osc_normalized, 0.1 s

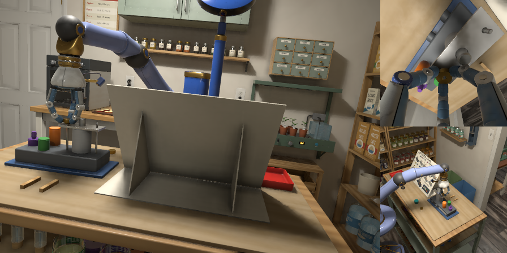R 627 -13 155, 0 0 -100, 85 52 0, 21, tips 0 -17 146, 16 10 146, -17 9 146. Base. Camera 1144 658 313, -87 -45 -18, -47 88 11

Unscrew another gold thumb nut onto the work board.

[0.000, -0.003, 0.006, -0.004, 0.014, 0.353, 0.92, 0.000, 0.000, 0.000, 0.000, 0.000, 0.000, 0.000, 0.000, 0.000, 0.000, 0.000, 0.000]
